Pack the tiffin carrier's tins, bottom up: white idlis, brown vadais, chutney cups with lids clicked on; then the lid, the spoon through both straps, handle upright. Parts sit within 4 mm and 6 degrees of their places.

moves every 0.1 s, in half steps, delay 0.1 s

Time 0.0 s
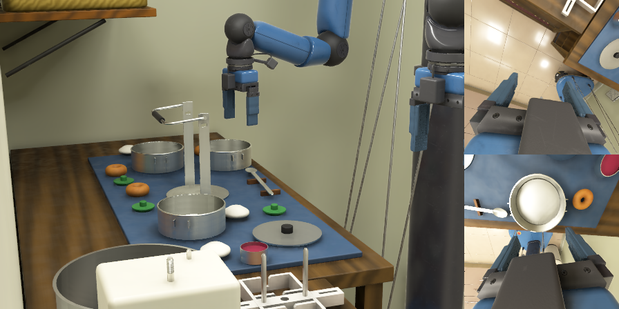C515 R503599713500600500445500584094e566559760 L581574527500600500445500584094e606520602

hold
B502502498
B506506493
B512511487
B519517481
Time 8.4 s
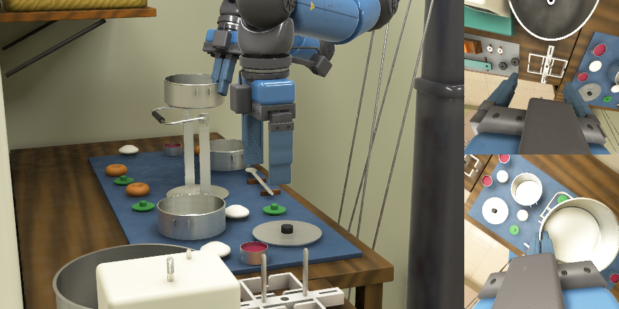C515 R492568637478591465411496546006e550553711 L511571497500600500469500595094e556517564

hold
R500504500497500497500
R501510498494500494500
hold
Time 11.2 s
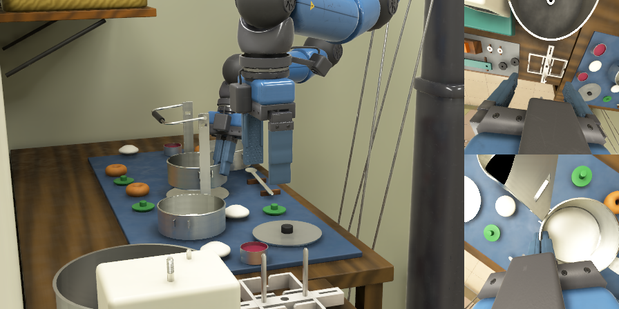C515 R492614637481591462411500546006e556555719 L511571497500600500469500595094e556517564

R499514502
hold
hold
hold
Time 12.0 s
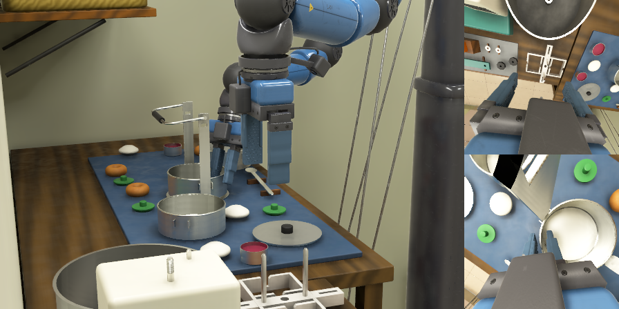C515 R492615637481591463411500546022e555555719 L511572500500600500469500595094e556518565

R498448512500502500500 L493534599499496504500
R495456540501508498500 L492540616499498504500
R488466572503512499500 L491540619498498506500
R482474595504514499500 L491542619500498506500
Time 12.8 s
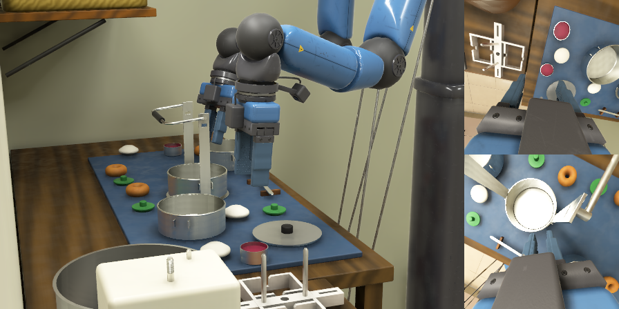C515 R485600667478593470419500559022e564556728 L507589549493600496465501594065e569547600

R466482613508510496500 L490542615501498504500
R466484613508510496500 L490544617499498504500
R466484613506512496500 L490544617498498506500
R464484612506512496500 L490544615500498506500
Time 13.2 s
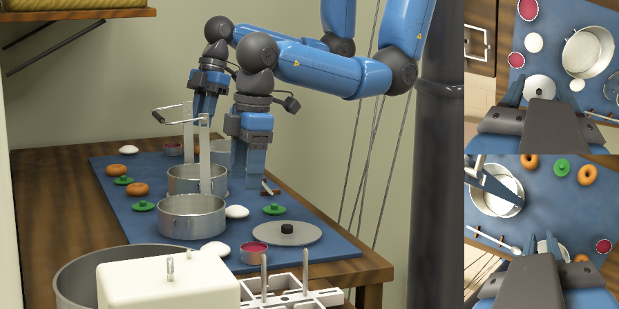C515 R478596692479595475424500565022e566556729 L504598575489599495463501593065e578553615

R464484610506512494500 L490544615500498506500
R466490605506512494500 L490548611498498506500
R470498593506510496500 L490550598499498504500
R480510565503506497500 L493546570501498503500
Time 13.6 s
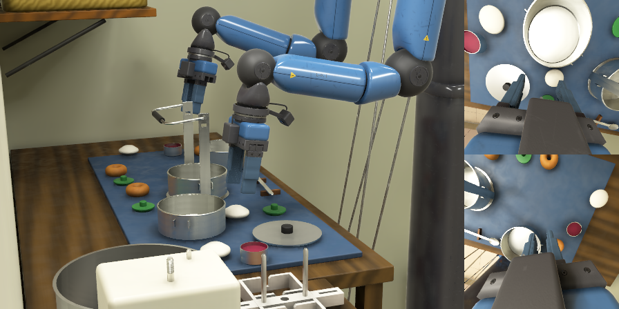C515 R471593716481596480430501572022e560556729 L502609600485599493462501592065e588556623

R488518536503504499500 L496538537
R495514513 L497522514501500503500
hold
hold
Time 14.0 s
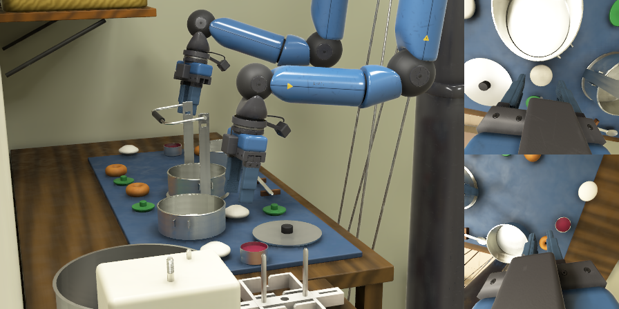C515 R468596723481597482432501574022e557556729 L501616608484598493461500592065e590556625

R500500500
hold
hold
hold
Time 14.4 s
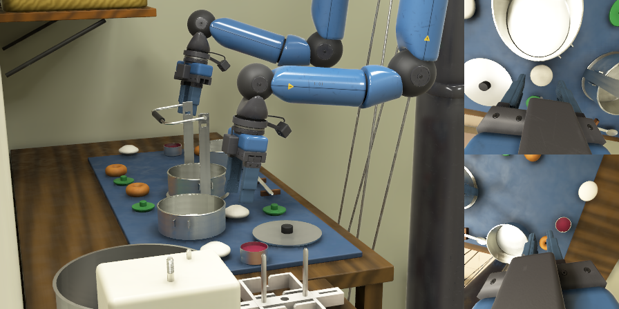C515 R468596723481597482432500574022e557556729 L501615608484598493461500592065e590556625

hold
hold
L500518500500500500497
L500536500
L500542500
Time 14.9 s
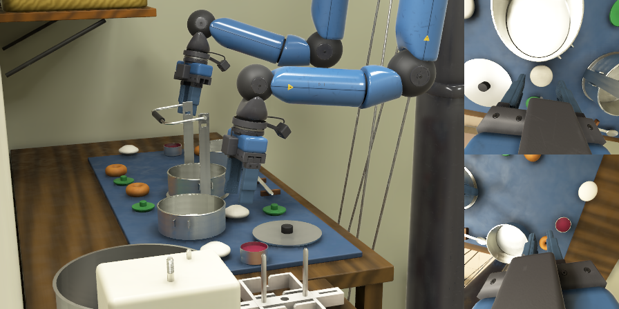C515 R468596723481597482432500574022e557556729 L501617608484598493461500592065e590556625

L501538498500500500500
L501522498
L502506501500500500497
hold
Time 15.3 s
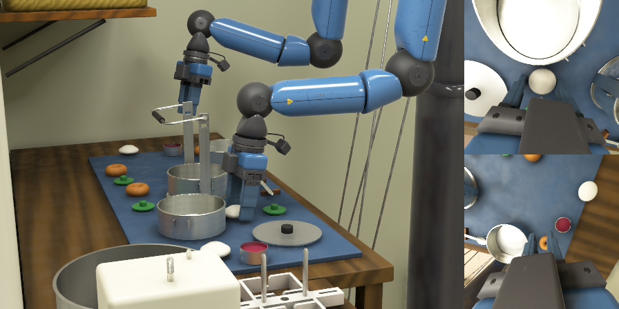C515 R468596723481597482432500574022e557556729 L501625607484599493461500592062e589556625

L500500500500500500497
L500500500
L500498500500500500497
hold
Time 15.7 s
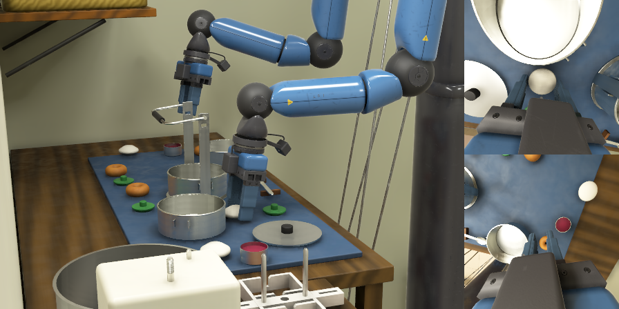C515 R468596723481597482432500574022e557556729 L502625607484598493461500592056e589556625

L500500500500500500497
hold
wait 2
L500480500
L500458506
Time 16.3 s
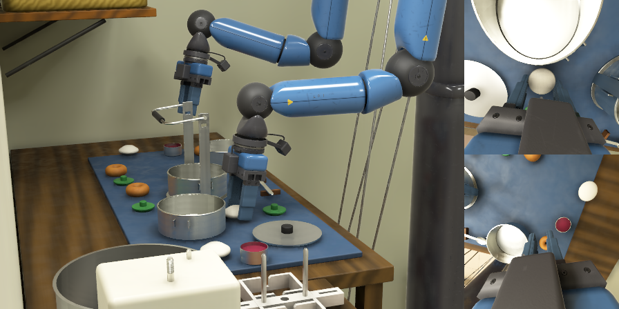C515 R468596723481597482432500574022e557556729 L502625607484599493461500592052e589556625

L500450530
L498448556498502499500
L496452581
L492460597499502497500
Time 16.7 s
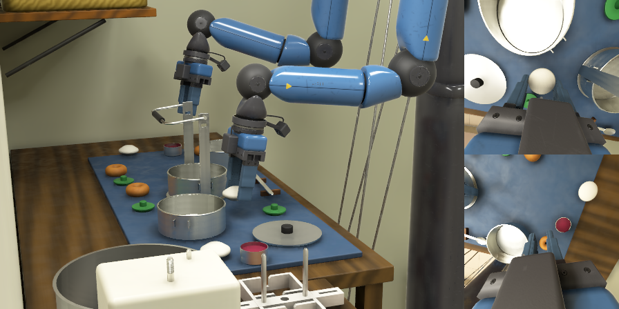C515 R468596723481597482432500574022e557556729 L501615614484598493461501592052e590556626

L482466602497502497500
L466470598496502499500
L444482584496502501500
L422492566497504501500
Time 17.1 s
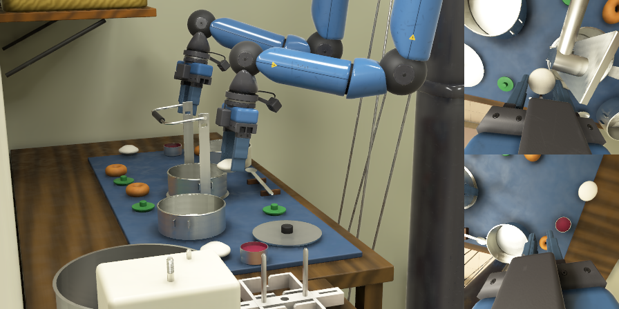C515 R468596723481597482432500574022e557556729 L497607636485598490463504593052e584555628

L407498536502508501500
L404502509508510501500
L428510494508508501500
L459516490506504500500
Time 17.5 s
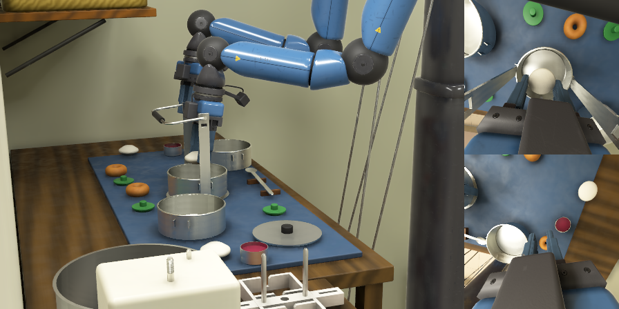C515 R468596723481597482432500574022e557556729 L478606645484598492467503594052e565550633

L484512492504502501500
hold
hold
hold
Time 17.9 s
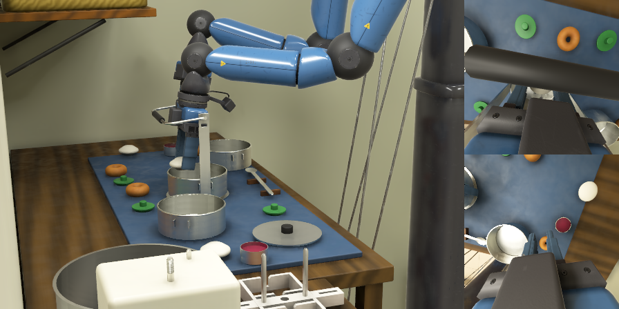C515 R468596723481597482432500574022e557556729 L472609644484599495469500595052e560548633

L500518500
L500538500
L500548500
L500548500
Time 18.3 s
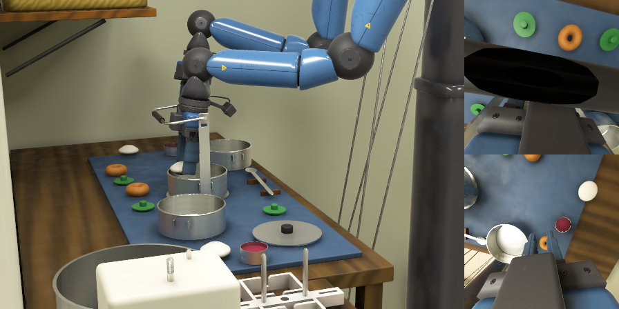C515 R468596723481597482432500574022e557556729 L472613644484599495469500595052e560548633

L502540501
L502526501499502502506
L500512500
L501504498500500500500
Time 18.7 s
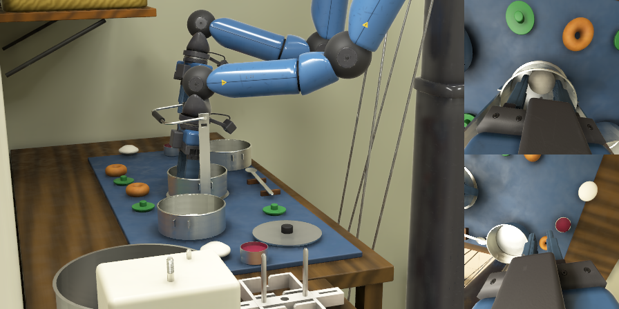C515 R468596723481597482432500574022e557556729 L472622644484598495470500595052e559547633

hold
hold
hold
hold
hold
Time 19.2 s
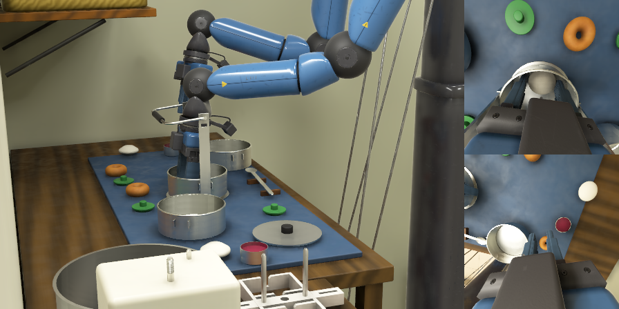C515 R468596723481597482432500574022e557556729 L472622643484598495470500595058e559547633

R488504504503488497540 L502478501
R472510507506474494540 L502456501
R451518513511456491540 L499444502
R434526520516440491540 L503440503500498500500
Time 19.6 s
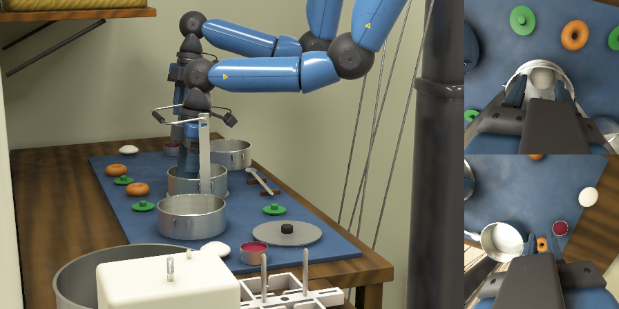C515 R464598724487598483422500563022e552555729 L473616644483598495470500595058e560548633

R424528525520432490540 L528448505497492501500
R419530527522428493529 L557458507493488502500
R419530527522428497500 L578464493490486503500
R421528526525428500500 L589468469492486504500
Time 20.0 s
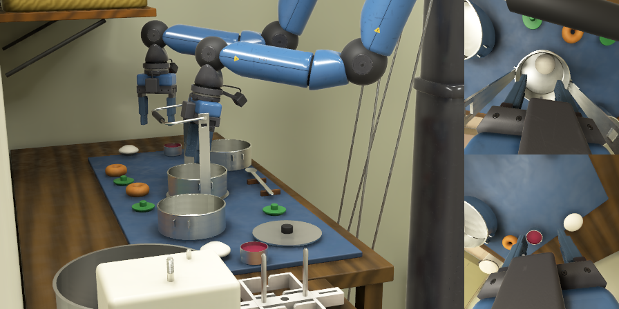C515 R446605730500600495401501515065e530549730 L481605645482598490464503593058e567551633

R422528524524430504500 L580474434496492505500
R427528522521438505500 L563478403
R449532514515458505500 L549480388499504502500
R471534505507478504500 L540484383501506503500
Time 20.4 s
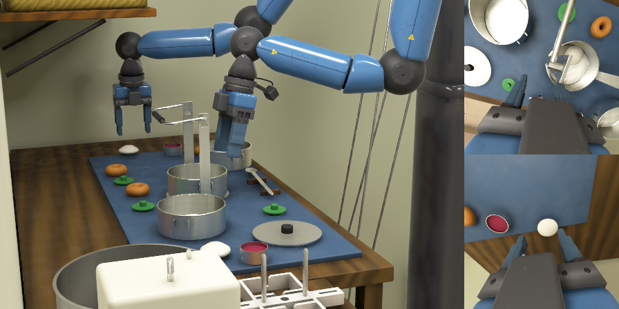C515 R430611735497599511406501467065e512540729 L497599628480597487460503592058e585555628

R489522502 L538486382502506501500
R497506501501498503500 L540484383500506500500
L543484381499506502500
L545486382499506502500
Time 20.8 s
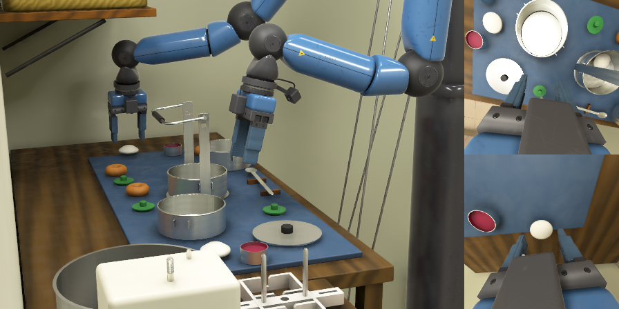C515 R428616735495599513408500460065e508537728 L505595603478597490465501593058e594556625

L539490386499506502500
L534498395499506502500
L524510424499504502500
L512520458500502500500
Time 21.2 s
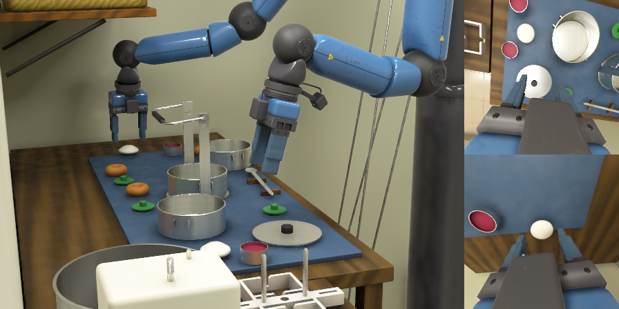C515 R428615735494599513408500461065e509537728 L514593579475597492469500595058e595556625

L504516482
hold
hold
hold
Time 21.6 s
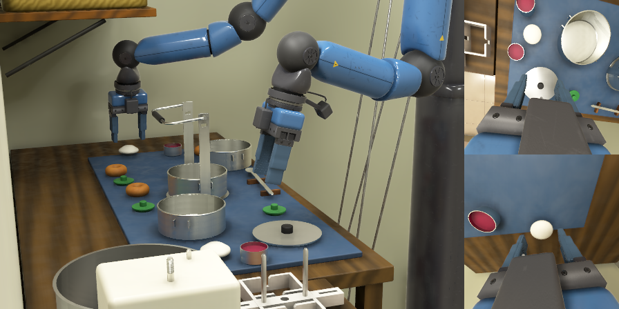C515 R428616735495599513408500461065e509537728 L514596576475597492470500595058e594556624

hold
L501500498
L503500499
hold
hold
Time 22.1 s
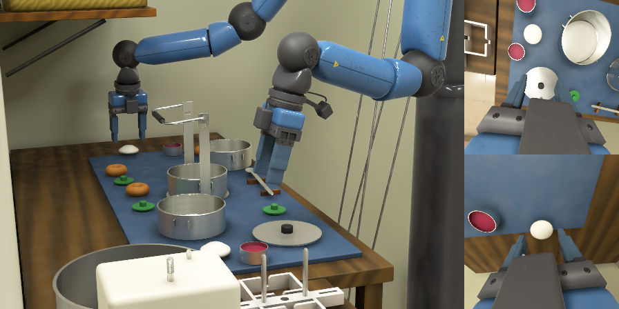C515 R428616735495599513408500461065e509537728 L515596576475597492469500595058e594556624

hold
R499516502500500500497
R501536504498500499496
R501544503
R500540500499500502500
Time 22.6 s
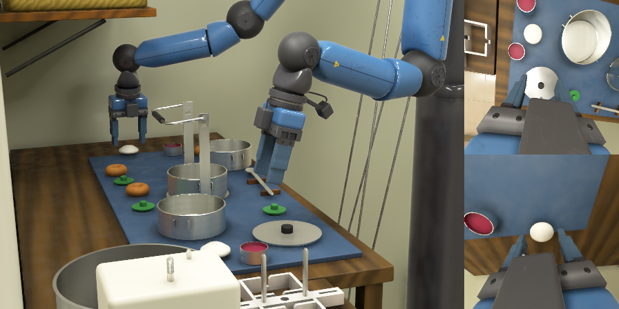C515 R428619736495599513408500461062e507536729 L515596576475597492469500595058e594556624

R500522500
hold
R500498500
R500500500500500500497
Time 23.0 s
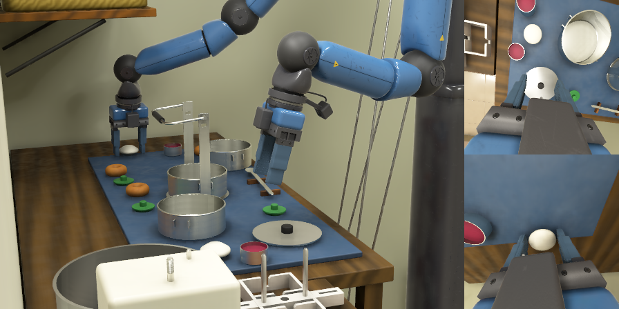C515 R428625736494599512408499461061e504534729 L515596576475597492469500595058e594556624

R500500500500500500496
hold
hold
R500498500500500500497
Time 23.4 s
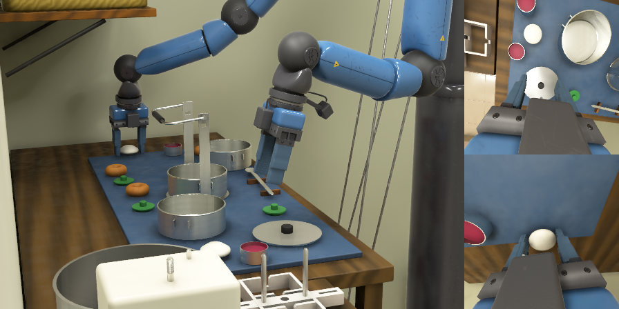C515 R428625736494599512408499461057e504534729 L515596576475597492469500595058e594556624

hold
R502500501500500500497
hold
hold
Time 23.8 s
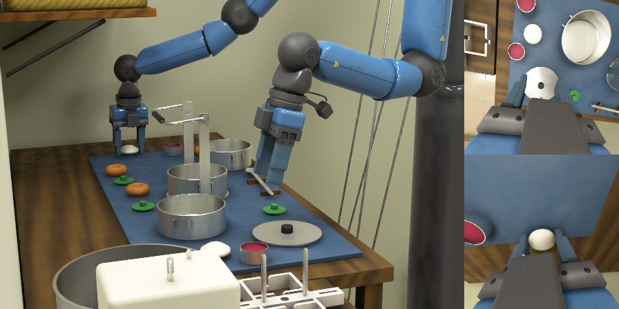C515 R428625736494599512408499461053e504534729 L515596576475597492469500595058e594556624

R500500500
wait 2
R500482500
R506464496
R523456482500502500500
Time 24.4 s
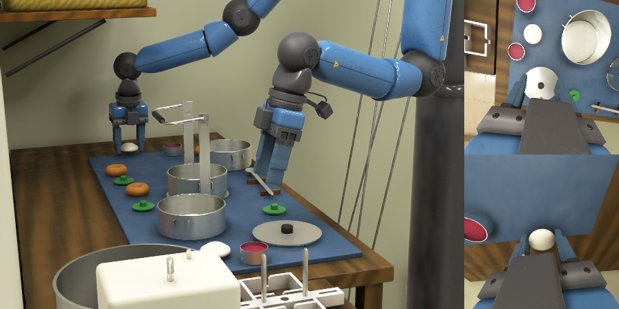C515 R428622736494599512408499461052e505535729 L515596576475597492469500595058e594556624

R546456465499504502500
R566462449499506504500
R581470437499508502500
R586478434499508502500
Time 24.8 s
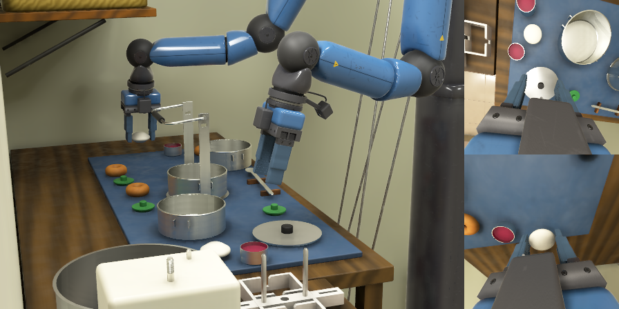C515 R439613727493599512407497464052e520545726 L515596576475597492469500595058e594556624

R586484434499508504500
R586486434497508503500
R585486432497506503500
R582488429496506505500
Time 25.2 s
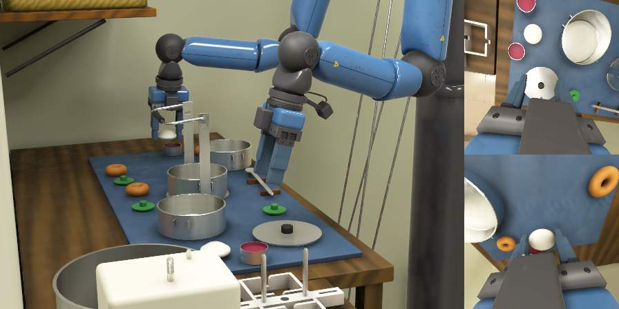C515 R458609712490599511405494470052e540553724 L515596576475597492469500595058e594556624

R580490426496506505500
R575490422499504504500
R571492416501504504500
R564494412501504504500
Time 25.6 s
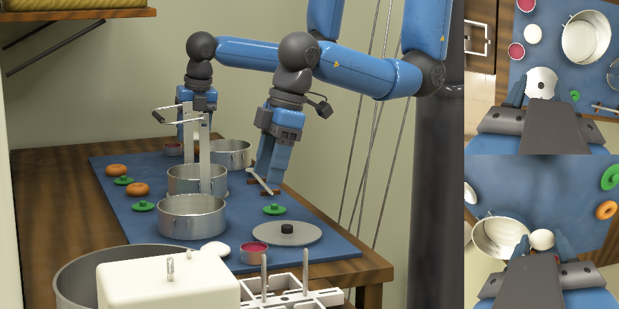C515 R475607696487599511404490473052e554556724 L515596576475597492469500595058e594556624

R557496408501506504500
R550498403501508503500
R543498400502510501500
R525496401501520498500
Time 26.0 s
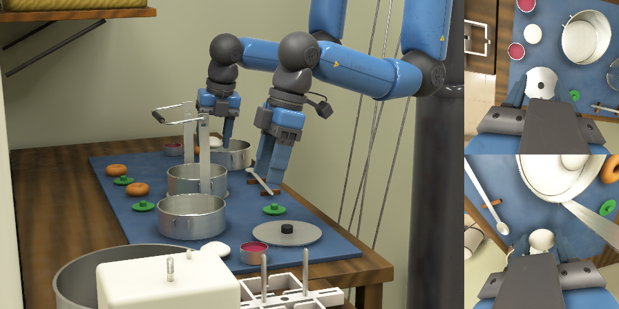C515 R487606675484598513403487478052e556556722 L515596576475597492469500595058e594556624

R507496405500530494500
R478498423498542487500
R457502445495550484500
R458512469494540487500
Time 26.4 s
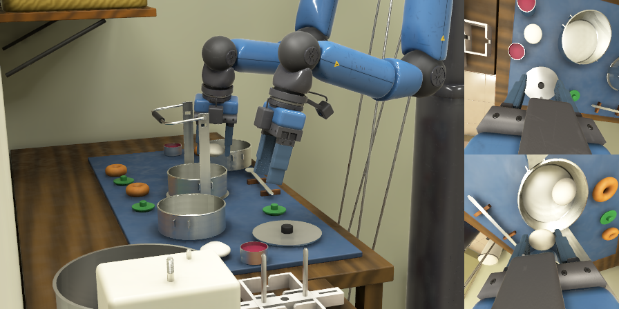C515 R486605657494599516400493504052e546552708 L515596576475597492469500595058e594556624

R470518488494524492500
R485510499495512496500
R497502501498504499500
hold
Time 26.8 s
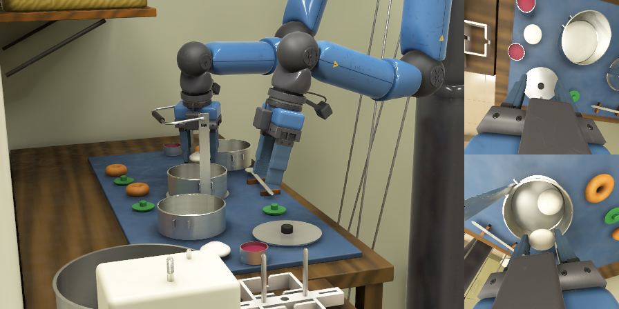C515 R481608654503599513402500521052e537548702 L515596576475597492469500595058e594556624

hold
hold
hold
hold
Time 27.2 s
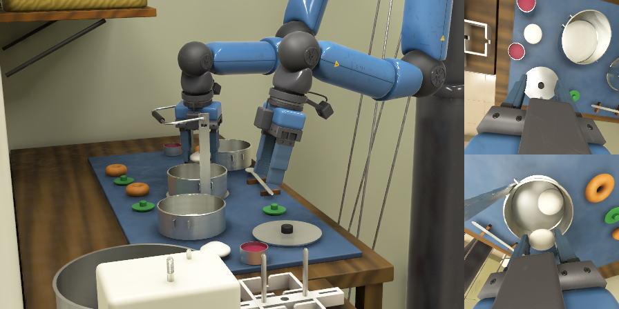C515 R481608654502599513402499521052e537548702 L515596576475597492469500595058e594556624

R498498499
hold
hold
R502500501
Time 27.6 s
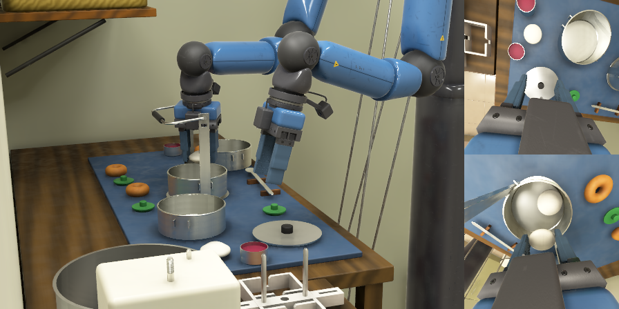C515 R480608654502599513402499521052e536548702 L515596576475597492469500595058e594556624

hold
R500510500
R501526498
R501542498
R501552498
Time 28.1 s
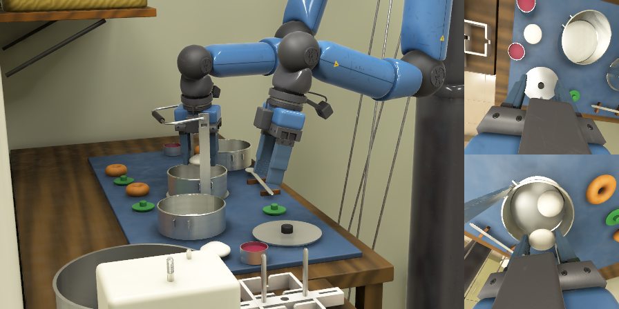C515 R481611653502599513402499521052e536548701 L515596576475597492469500595058e594556624

R502548501
R502534501500500500500
R500518500500500500506
R500506500
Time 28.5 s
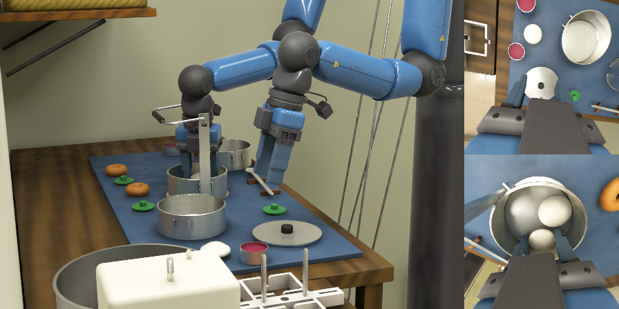C515 R481621653503599513402500521052e535547700 L515596576475597492469500595058e594556624

hold
hold
hold
hold
R500480500 L490506492501504496507
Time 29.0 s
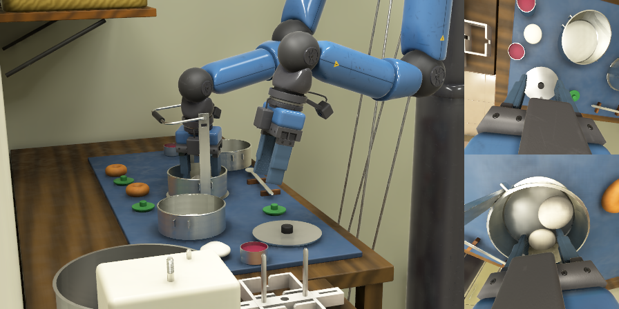C515 R481622653502599513402500521058e535547700 L515596576475597492469500595058e594556624

R500458500 L477516481503508491500
R500444500 L458526469505512480500
R504440501 L443534457507516475500
R518444502502498505500 L438538453505518472500
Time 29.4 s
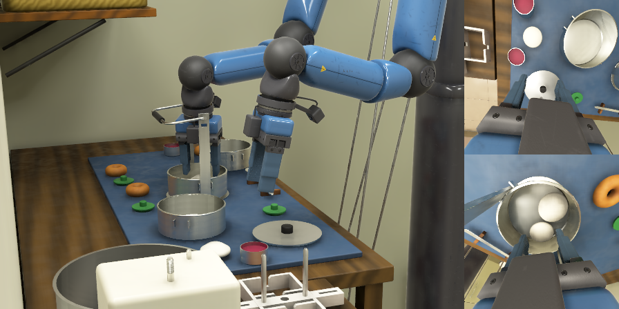C515 R481614653502599513402499521058e536547701 L510600572483598495475500597065e585555618

R536450506504496512500 L440540454503518472500
R542456519501498515500 L445534458503518473500
R538462538497504514500 L454528463503516478500
R527470558494510511500 L464526471502512482500
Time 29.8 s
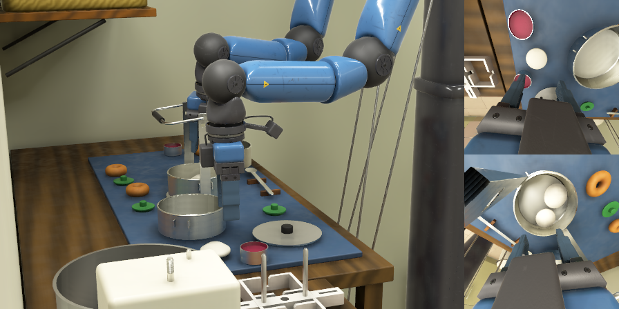C515 R487603655494599514402492520058e544551706 L496609561504600500489500599065e562546604

R507476585487518506500 L478530484499506489500
R487480606482526502500 L489528494499502496500
R474486612481530500500 L497516501
R468488612481530500500
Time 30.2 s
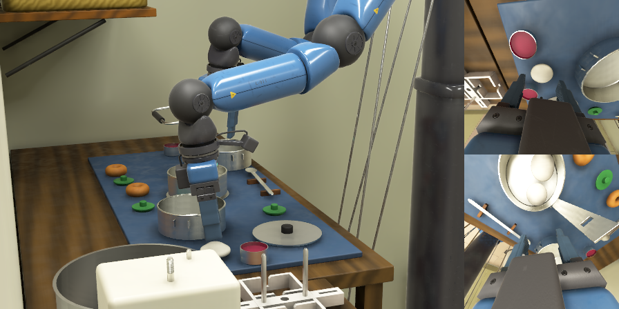C515 R489597673490599506406489533058e554555720 L490615557514599501495500600065e548536596

R462490610480530502500
R457492608482530502500 L501500498
R452492608484528503500
R451492606484528505500
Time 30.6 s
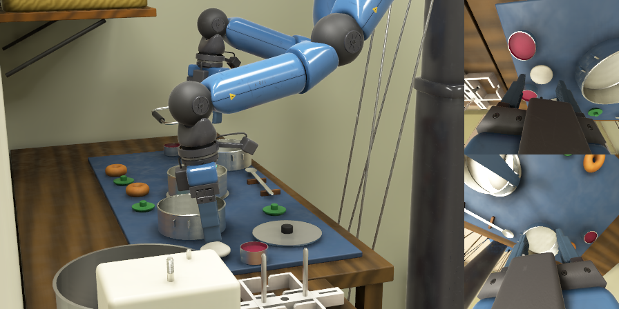C515 R480594697489599493417495555058e560556727 L490615557514599501495500600065e548536596

R450496601485528507500
R457502589487524506500
R474514559492514504500
R485522531497508503500
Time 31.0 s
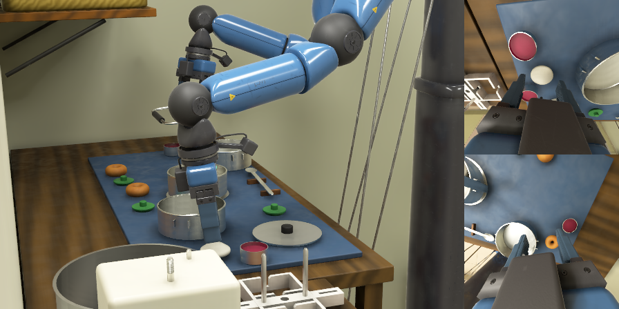C515 R470593719483597483430500571058e558556729 L490616557514599501495500600065e548536596

R494514511
hold
hold
hold
